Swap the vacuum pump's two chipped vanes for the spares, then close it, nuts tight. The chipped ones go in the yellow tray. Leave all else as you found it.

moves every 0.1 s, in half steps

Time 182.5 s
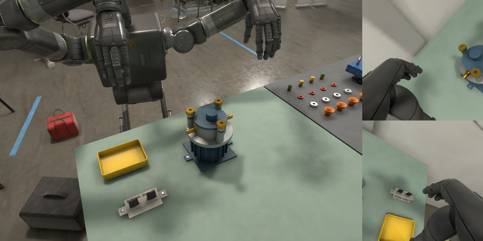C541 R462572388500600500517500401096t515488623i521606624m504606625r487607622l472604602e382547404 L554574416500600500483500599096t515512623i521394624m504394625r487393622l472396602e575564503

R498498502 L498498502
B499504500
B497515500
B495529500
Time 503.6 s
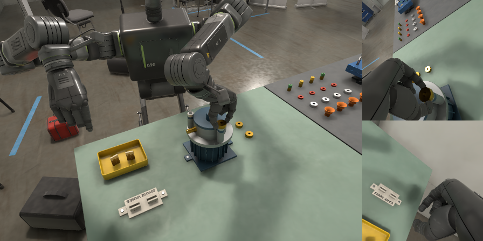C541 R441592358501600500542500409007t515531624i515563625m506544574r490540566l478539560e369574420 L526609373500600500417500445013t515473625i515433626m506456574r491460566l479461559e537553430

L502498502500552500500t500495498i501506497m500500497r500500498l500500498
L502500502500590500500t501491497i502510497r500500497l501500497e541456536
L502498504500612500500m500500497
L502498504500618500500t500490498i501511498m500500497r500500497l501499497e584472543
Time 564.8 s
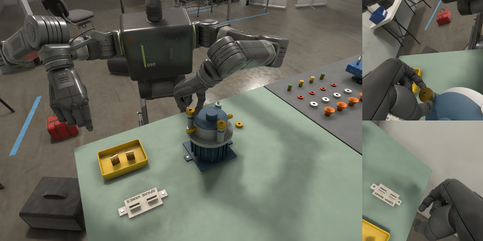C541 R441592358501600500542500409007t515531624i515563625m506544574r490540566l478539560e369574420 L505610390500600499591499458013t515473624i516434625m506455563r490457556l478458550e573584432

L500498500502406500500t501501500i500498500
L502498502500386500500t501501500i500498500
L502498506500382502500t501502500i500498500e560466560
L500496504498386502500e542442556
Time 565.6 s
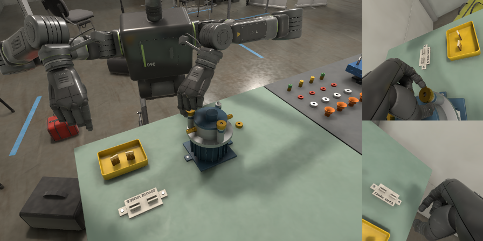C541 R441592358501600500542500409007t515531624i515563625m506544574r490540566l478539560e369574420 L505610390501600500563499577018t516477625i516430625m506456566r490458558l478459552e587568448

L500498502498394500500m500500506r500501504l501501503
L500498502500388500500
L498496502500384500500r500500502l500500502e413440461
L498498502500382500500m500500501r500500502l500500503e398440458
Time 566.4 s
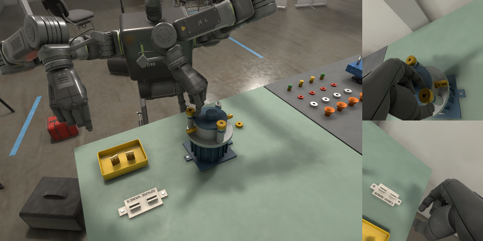C541 R441592358501600500542500409007t515531624i515563625m506544574r490540566l478539560e369574420 L505610390500600500426500567019t515477625i516429625m506457574r490459565l479461559e555548437

L500498504502380500500e392470488
L500496504500382500500e400474494
L500498504500382500500e416496489
L502498502500396500500
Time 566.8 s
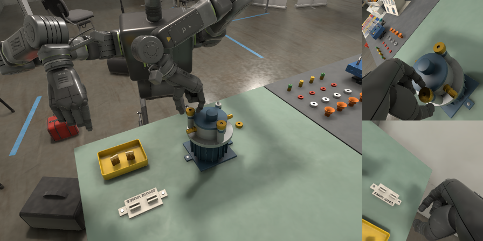C541 R440592358501600500542500409007t515531624i515563625m506544574r490540566l478539560e369574420 L504610390500600499402500482019t515477625i516429625m506457574r490460566l479461560e537544435

L502498502502436500500
hold
L502498504
hold
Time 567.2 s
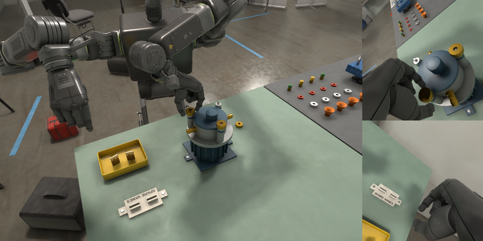C541 R441592357501600500542500409007t515531624i515563625m506544574r490540566l478539560e369574420 L504610390500600500411500455019t515477625i516429625m506457574r490460566l479461560e534546433

Lt499498500i499500500
L502498502498502500500t499493500i499506500
L502498502498504500500t500487500i500511500
L502498502500508500500t500488500i501512500
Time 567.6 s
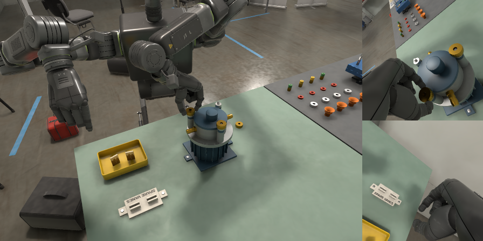C541 R441592358501600500542500409007t515531624i515563625m506544574r490540566l478539560e369574420 L504610390500600500410500456013t515472625i515432626m507457574r490460566l479461560e534546433

L502498504500512500500t501496499i501504499
L502500502500542500500t501490496i502511496m500500498r500499498l500500498e501478516
L502500502500580500500t501483493i503517493m500500497r500500497
L502498502500608500500t501482494i503518494m500500497r500500497l501500497e539462536
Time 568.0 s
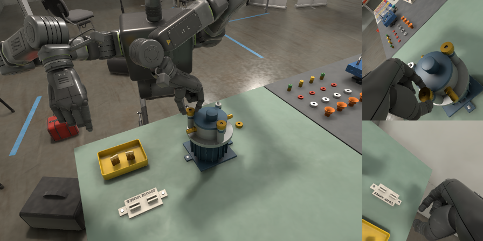C541 R441592357501600500542500409007t515531624i515563625m506544574r490540566l478539560e369574420 L504610390500600500403500474011t515471625i515433626m507457573r490460565l479461559e535542436

L502498502500616500500t501481494i503519494m500500497r500500497
L502496502500618500500m500500497r500500497l501499498
L502496502500618500500m500500497r500500497l500500498
L502496502500616502500m500500497r500500497l500500498
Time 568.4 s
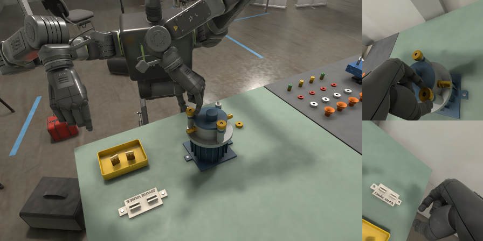C541 R441592358501600500542500409007t515531624i515563625m506544574r490540566l478539560e369574419 L504610390500600500419500559011t515471624i515434625m507457568r490460561l479460555e550539442

L502496502500618502500
L502498502500618500500m500500497r500499497l500499498e613538532
L500498502498618500500
L500496502498614500500e597556532
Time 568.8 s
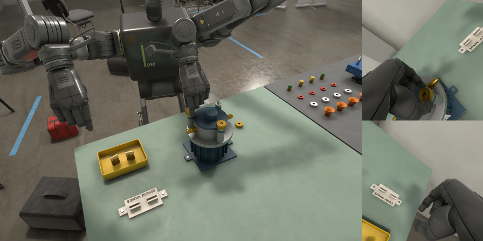C541 R441592358501600500542500409007t515531624i515563625m506544574r490540566l478539560e369574420 L504610390501600501476500597011t515471624i515434625m507457565r490459558l479460553e571546448

L502496502500608502500m500499498r500499499l500499498
L502496500500602502500
L500498500500600502500
L498496502498596500500m500499500r499498499e535592481
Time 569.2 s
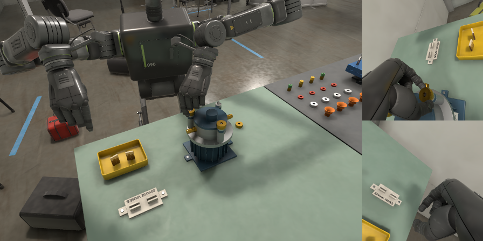C541 R441592358501600500542500409007t515531624i515563625m506544574r490540566l478539560e369574420 L505610390500600500554500584012t517472624i515434625m507456563r490458556l478459551e585559451

L498496502500600500500e518614461
L500498502500604500500e498614450
L500498502502612500500
L498498504500488500500t494481494e500488504
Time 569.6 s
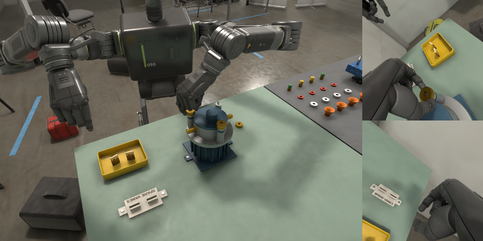C541 R441592357501600500542500409007t515531624i515563625m506544574r490540566l478539560e369574420 L505610390501600500595500531012t521471624i515434625m507455563r490457556l478458551e586578443

L498498504
hold
hold
hold
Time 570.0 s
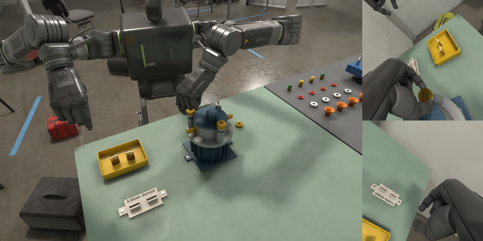C541 R441592358501600500542500409007t515531624i515563625m506544574r490540566l478539560e369574420 L504610390500600500586500552012t515472624i515434625m507455563r490457556l478458551e588573447

L502498498500520500500
L502498498500540498500
L502500498500550498500
L502500498500546498500
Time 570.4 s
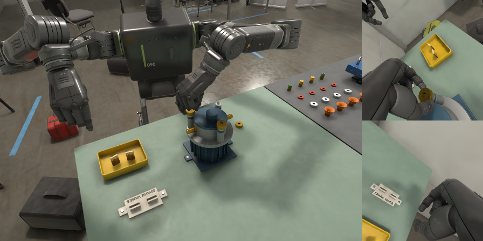C541 R441592358501600500542500409007t515531624i515563625m506544574r490540566l478539560e369574420 L504610390501600500594500533012t519472625i515435625m507455563r490457556l478458551e586577444

L502498500500530500500
L500498500500514500500t492481493
hold
hold
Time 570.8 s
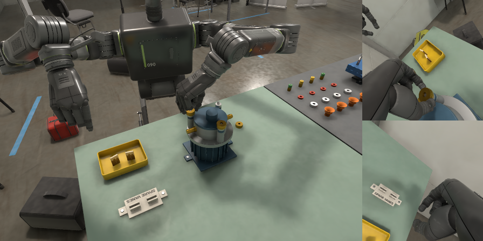C541 R441592358501600500542500409007t515531624i515563625m506544574r490540566l478539560e369574420 L505610390500600500598500520011t520471624i515434625m507455563r490457556l478458551e585579442

hold
L500498502500500500500t490481494i503519494
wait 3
Lt493483495i503517495
Lt496492498i502508498
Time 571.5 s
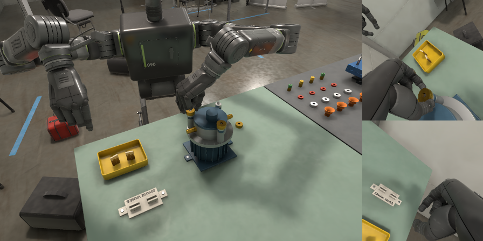C541 R441592358501600500542500409007t515531624i515563625m506544574r490540566l478539560e369574420 L504610390499600500598501520012t519472625i515435625m507455563r490457556l478458551e585579442

L502498498t500501500i500499500
L502498498498502498500i500499500
Lt499501500i500498500
Lt499501500i500498500
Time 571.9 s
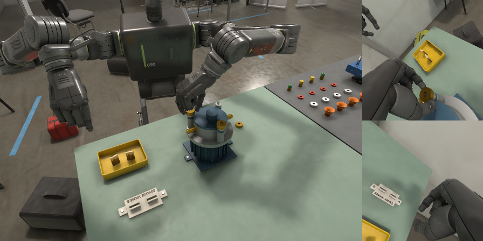C541 R441592357501600500542500409007t515531624i515563625m506544574r490540566l478539560e369574420 L505610390500600499598500520015t520474625i515432625m507455563r490457556l478458551e585579442

Lt499503500i500497500
Lt497510499i500492500m500501505r500502504l500501504
Lt497509500m500501506r500501503l500501503
Lt497505500m500500506r500502506l501502506
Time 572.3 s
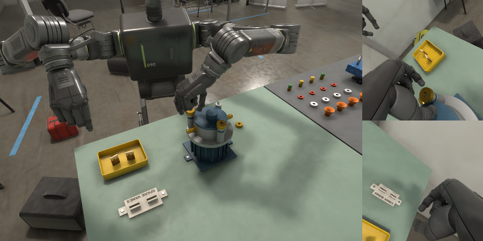C541 R441592358501600500542500409007t515531624i515563625m506544574r490540566l478539560e369574420 L505610390500600499598500520027t517483624i515425625m507456568r490458559l478460554e585579442

Lt498501500m499500506r500501504l501500503
L500498502r500500504l500500503
Lt499500500m500501503r500500502l500500502
L500494502r500500502
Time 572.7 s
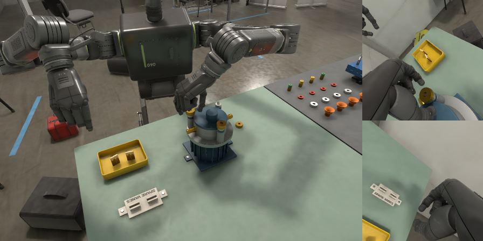C541 R441592358501600500542500409007t515531624i515563625m506544574r490540566l478539560e369574420 L505610390500600499598500520028t515483624i515424625m506456573r490459564l478460558e585579442

L500488502m500500501r500500502
L506468504500486500500r500500502l501500501
L514444511500470500500
L539442526500454500500r500501501
